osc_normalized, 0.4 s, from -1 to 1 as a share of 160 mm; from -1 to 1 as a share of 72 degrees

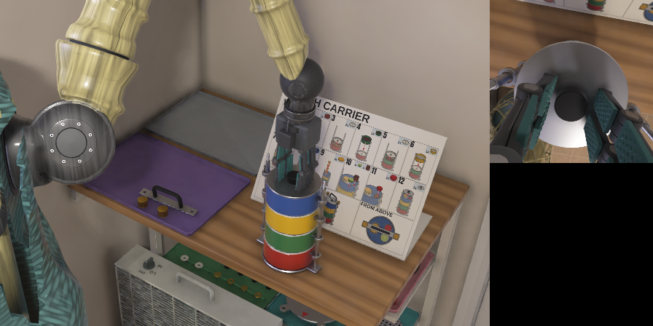R 249 -660 1099, 1 0 -100, -79 -61 -1, 42. Base. Camera -882 -269 1985, 79 -20 -59, -23 -97 2

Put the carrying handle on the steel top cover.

[-0.003, 0.001, 0.072, 0.000, 0.000, 0.000, 0.25, 0.000, 0.000, 0.000]
